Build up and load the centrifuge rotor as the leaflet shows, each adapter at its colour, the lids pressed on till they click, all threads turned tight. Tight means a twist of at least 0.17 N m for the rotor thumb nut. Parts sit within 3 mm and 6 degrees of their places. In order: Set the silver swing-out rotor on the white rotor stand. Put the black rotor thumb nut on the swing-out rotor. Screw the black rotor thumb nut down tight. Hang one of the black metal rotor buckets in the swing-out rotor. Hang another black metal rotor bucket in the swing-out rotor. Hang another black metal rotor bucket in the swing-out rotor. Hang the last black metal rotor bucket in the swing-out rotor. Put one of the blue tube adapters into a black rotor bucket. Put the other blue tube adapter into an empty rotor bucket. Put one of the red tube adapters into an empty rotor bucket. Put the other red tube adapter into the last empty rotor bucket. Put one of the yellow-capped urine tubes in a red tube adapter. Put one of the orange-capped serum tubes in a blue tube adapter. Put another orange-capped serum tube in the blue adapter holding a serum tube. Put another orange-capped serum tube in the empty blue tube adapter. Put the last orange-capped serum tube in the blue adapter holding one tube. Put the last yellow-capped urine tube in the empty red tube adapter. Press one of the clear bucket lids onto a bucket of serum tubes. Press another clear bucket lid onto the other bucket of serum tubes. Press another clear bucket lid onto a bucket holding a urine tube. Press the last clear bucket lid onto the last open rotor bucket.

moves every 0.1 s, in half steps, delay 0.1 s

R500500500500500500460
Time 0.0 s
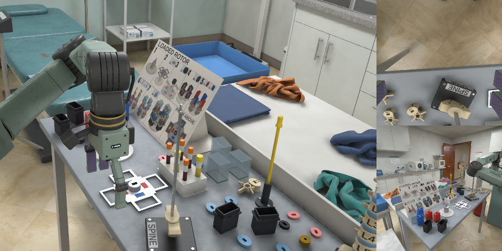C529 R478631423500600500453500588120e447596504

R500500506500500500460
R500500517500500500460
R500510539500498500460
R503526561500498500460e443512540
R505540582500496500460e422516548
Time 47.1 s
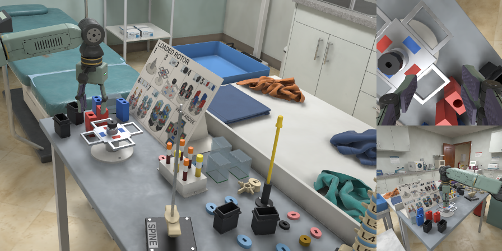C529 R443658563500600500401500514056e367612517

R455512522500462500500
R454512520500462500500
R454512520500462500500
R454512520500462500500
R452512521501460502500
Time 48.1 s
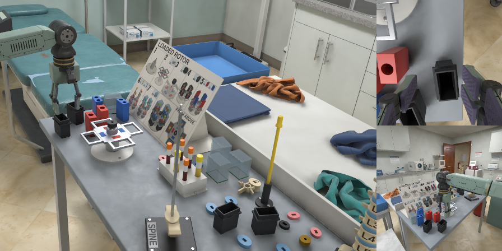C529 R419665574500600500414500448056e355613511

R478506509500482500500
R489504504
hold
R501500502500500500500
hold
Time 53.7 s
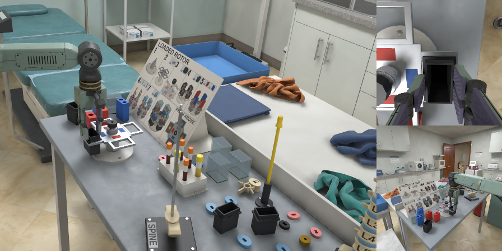C529 R446670546500600501416500446033e361612514

hold
hold
R500502500501500502512
hold
hold
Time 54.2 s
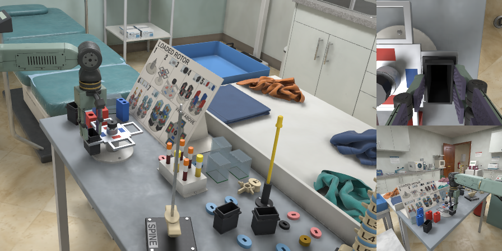C529 R446670546500600501416500446036e361612514

hold
R500498500
R500488500
R503474497500500500533
R518458480
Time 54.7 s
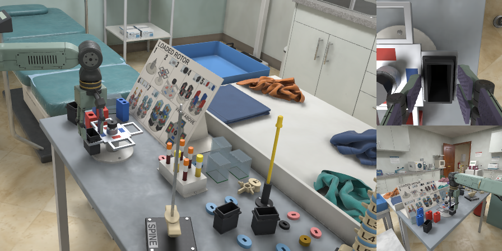C529 R446669546499600501416500446045e361612514

R536454460
R557466438
R569480425500498500500
R575494418
R572500422497498499500
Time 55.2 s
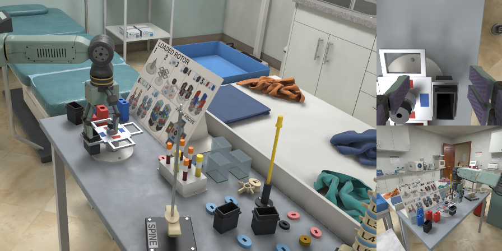C529 R458661532499600501416500446077e368606516

R563504432
R552504442
R560504439
R572506432500498500500
R583508428
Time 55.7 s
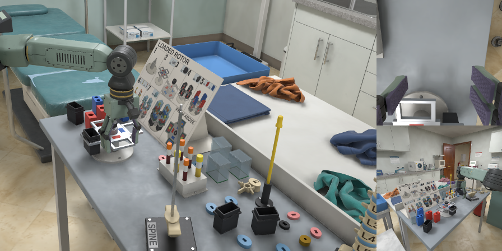C529 R474661515499600500416500445078e382603519

R588506428
R587506433499498498500
R592506433
R592508435
R596506438
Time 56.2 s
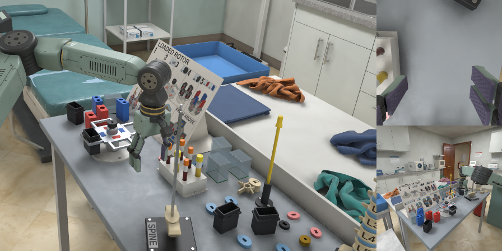C529 R497663497499600500417500444078e407601520

R597506442
R598506443499498498500
R597508446
R598506448
R600506449
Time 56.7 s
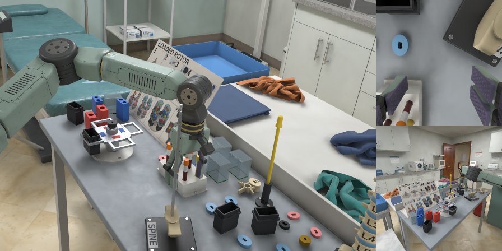C529 R522665483499600500418499443078e434603514

R599506452501498497500
R596508455
R586506461
R562504473
R540502482
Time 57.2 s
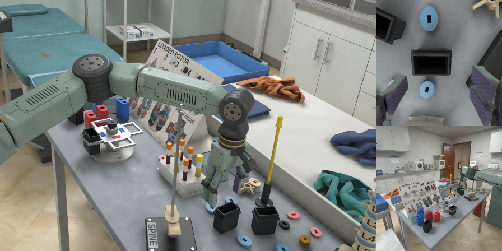C529 R545666471500600500419500442078e458606500

R519502494
hold
hold
R498500501500500500500
hold
